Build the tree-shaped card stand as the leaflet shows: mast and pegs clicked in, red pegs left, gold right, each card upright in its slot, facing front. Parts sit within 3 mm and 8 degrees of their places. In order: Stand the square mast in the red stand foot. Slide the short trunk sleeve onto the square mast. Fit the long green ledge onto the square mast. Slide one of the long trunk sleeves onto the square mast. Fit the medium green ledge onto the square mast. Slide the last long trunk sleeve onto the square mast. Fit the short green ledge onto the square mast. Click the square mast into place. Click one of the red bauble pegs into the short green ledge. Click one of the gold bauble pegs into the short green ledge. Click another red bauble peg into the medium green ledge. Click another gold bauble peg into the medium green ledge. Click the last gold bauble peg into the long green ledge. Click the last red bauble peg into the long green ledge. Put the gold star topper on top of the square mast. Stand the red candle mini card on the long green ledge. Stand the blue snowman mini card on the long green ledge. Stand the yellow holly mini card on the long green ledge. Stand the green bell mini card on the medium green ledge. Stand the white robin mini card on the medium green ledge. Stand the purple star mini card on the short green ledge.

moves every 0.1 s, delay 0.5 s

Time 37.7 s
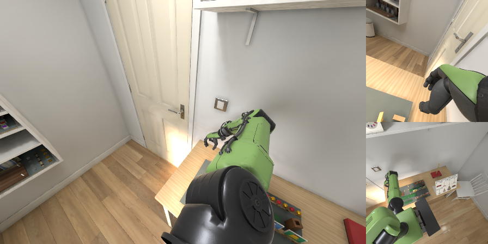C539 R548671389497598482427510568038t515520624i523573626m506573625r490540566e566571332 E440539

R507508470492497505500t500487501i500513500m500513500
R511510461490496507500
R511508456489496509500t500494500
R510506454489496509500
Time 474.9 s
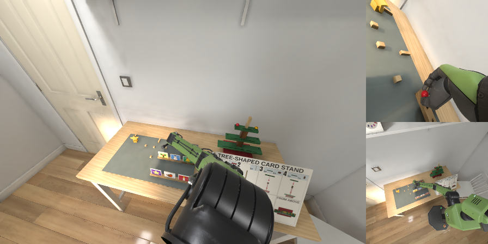C539 R485682409525595518470490595014t515531624i524561625m506560625r490540561e526618322 E440539

R500494500
Rm499494498r500501499
Rt502513496i498494498r500501499
hold
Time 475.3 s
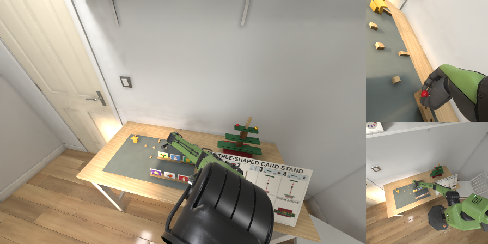C539 R485682409525595518470490595014t515532624i524561625m506560625r490541558e526618322 E440539

R500499499i498493498
Ri499493498
R500497500t501513496m500494497
R500495500501500500500
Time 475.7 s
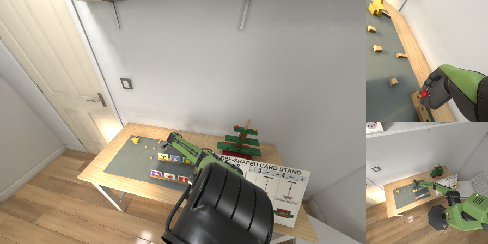C539 R485682409525595518470490595013t515532624i524561625m506559625r490543556e526618322 E440539

R500492500
R500488499501501500500
R499483499501501499500
R499478499502501498500
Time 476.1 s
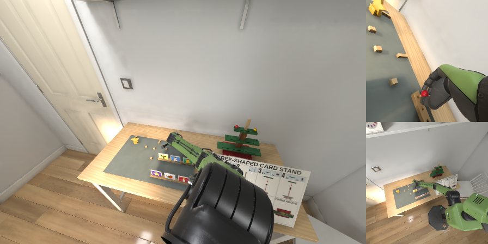C539 R485681409525595518470490595013t516532624i524561625m506559625r490543556e526618322 E440539

R498468499503501498500
R496460501504502498500
R490456508503503498500
R483455516501504499500
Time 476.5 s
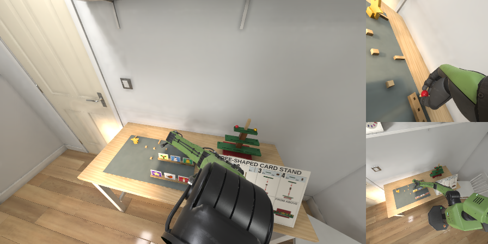C539 R485676409526594520471488595013t516532624i524561625m506559625r490543556e528617323 E440539

R478456521499505501500
R477458522498505502500
R480459519497503502500
R484462514498502501500
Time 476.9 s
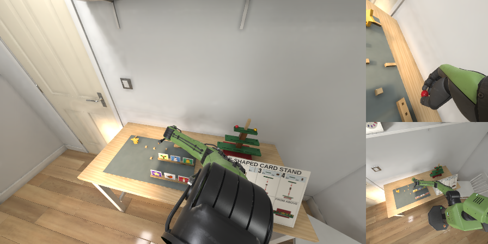C539 R482660410529593524473484595013t516532624i524561625m506559625r490543556e530613326 E440539

R491477507499501501500
hold
hold
R501500500
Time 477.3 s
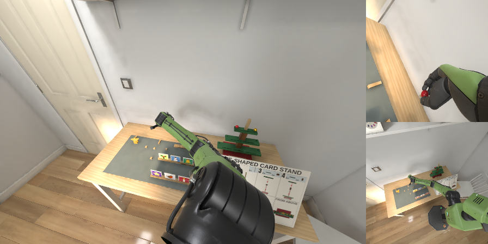C539 R473642419529594520480486597013t516532624i524561625m506559625r490543556e516607333 E440539

hold
hold
B496500497
B483500490
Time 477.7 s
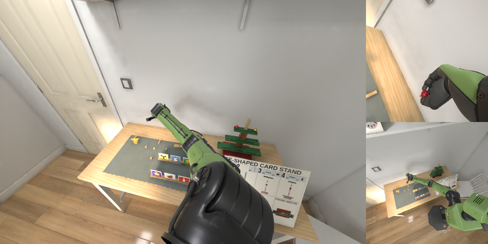C539 R471636421528594518481487597013t516532624i524561625m506559625r490543556e512605335 E440539

B468501480
B458501474
R506496498 B457501475
B466501480
R495501500 B481500489
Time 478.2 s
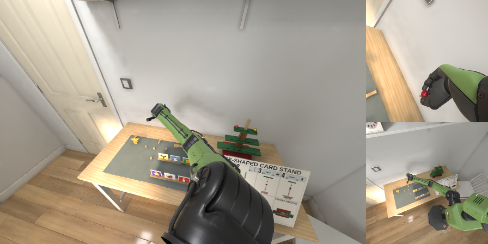C539 R471637421529594518481487597013t516532624i524561625m506559625r490543556e516604333 E440539

B490500491
R494503502 B486500478
R502500501 B475501459
B467502449
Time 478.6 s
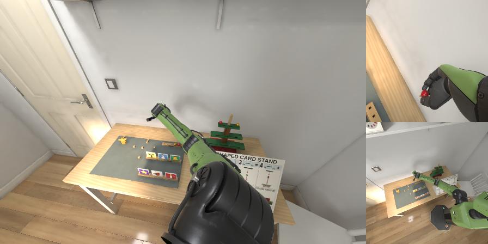C539 R470636421528594519481486597013t516532624i524561625m506559625r490543556e513605335 E440539

R509496497 B467502450
Rt500513496i499492498m500495498 B475501463
B487500482
R490503501
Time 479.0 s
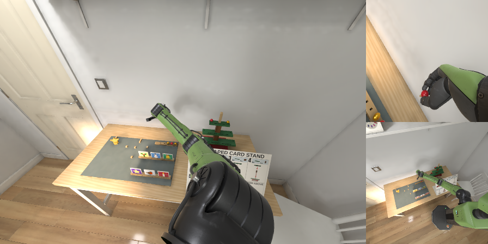C539 R472637420529594518481487597013t516532624i524561625m506559625r490543556e519604332 E440539

R494502501
hold
hold
hold
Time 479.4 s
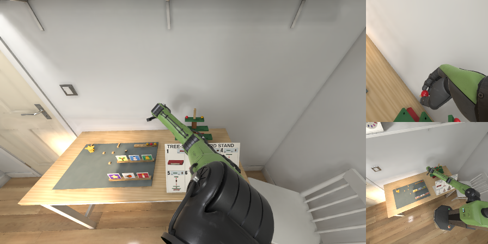C539 R470636421528594519481486597013t515532624i524561625m506559625r490543556e510605335 E440539

hold
hold
R517502503501505499500
R536504506502510498500
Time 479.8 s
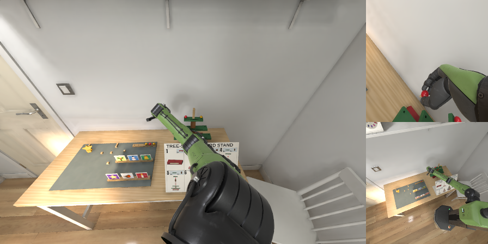C539 R471636421528594518481487597013t515532624i524561626m506559625r490543556e513605334 E440539

R544505510501512498500
R542506512500513498500
R530512509500509499500
R517518505
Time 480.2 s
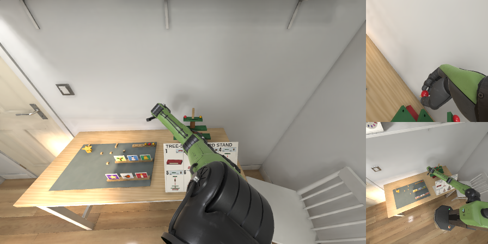C539 R472636421529594518481487597013t515532624i524561626m506559625r490543556e515604335 E440539

R508519502500500500500
R503516500500498500500
R501514499500498500500
R500510499500498500500
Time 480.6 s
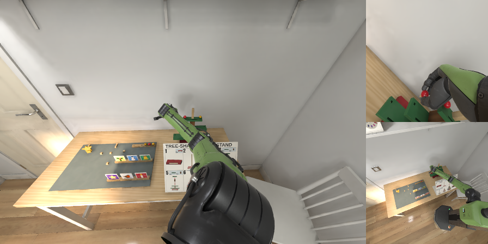C539 R489639425534593514498486599013t515532624i524561626m506559625r490543556e520602336 E440539

R499505500t502513496i498492497
hold
hold
R500500499
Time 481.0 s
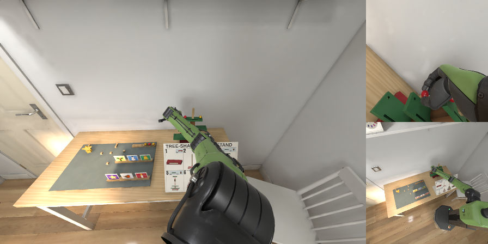C539 R493647426534593514498486599013t515532624i524561626m506559625r490543556e521604335 E440539

hold
hold
R500501500500501501500
R500502499500502502500
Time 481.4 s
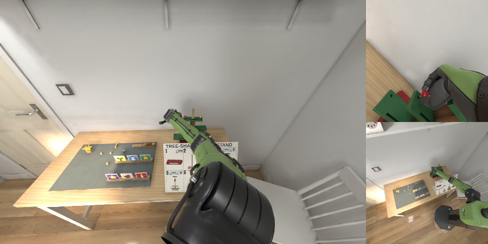C539 R493649426533593514497486599013t515532624i524560625m506559625r490543556e521604335 E440539

R500501499500502501500
hold
hold
R500500500
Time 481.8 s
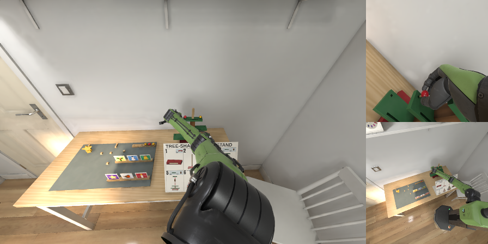C539 R493649426533593514497486599013t515532624i524560625m506559625r490543556e521604335 E440539

hold
R500500500501499500500
R499501499502497499500
R500502499501497499500
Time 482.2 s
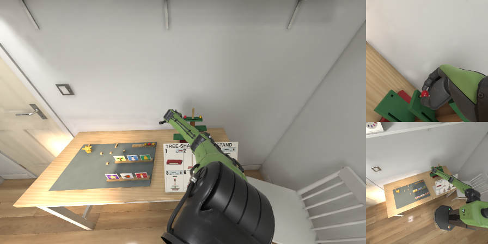C539 R493650426532594513499486599013t515532624i524560625m506559625r490543556e521604335 E440539

R500503499501498499500
R500503500500498499500
R499503500500498499500
hold
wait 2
